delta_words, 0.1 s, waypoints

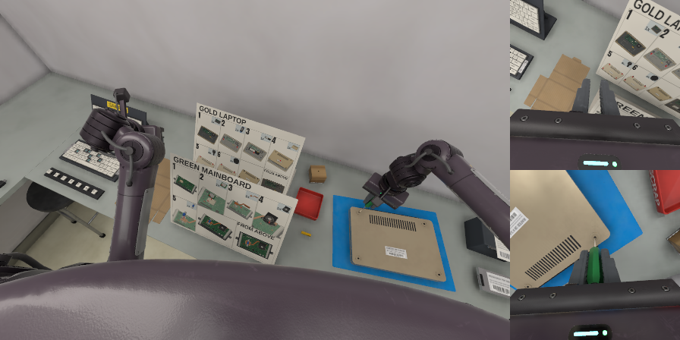R 400 692 292, 0 100 0, -72 0 69, 18. L -288 484 400, -1 83 56, 100 0 1, 14. Base. Camera 814, 0 85 52, 100 0 0

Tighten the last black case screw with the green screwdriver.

R tipaway 0 close 18 L right 0 B500500500
